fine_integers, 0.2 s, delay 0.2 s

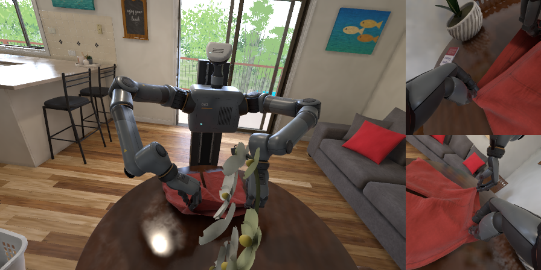R 580 -162 828, 1 7 -100, 21 97 7, 0, tips 16 43 122, 24 53 126, 6 53 124, -13 48 122. L 590 51 826, -18 2 -98, -97 14 18, 0, tips 15 -48 120, 24 -56 125, 6 -56 125, -13 -48 121. Camera 1040 -213 1327, -88 15 -45, 12 99 9
58043,-16152,82785,3397,31175,1145,0,1601,4305,12218,2401,5324,12554,560,5269,12402,-1262,4783,12151,59022,5122,82632,19737,-22793,-2047,0,1534,-4807,12043,2424,-5562,12519,560,-5580,12532,-1264,-4794,12109

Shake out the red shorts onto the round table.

61671,-16293,81127,3132,31231,888,0,2095,7109,10749,2191,3159,11497,560,4337,11969,-1284,4812,12128,62976,5304,80536,20077,-22219,-2297,0,2117,-7126,10764,2222,-3434,11507,560,-4549,11977,-1281,-4882,12109
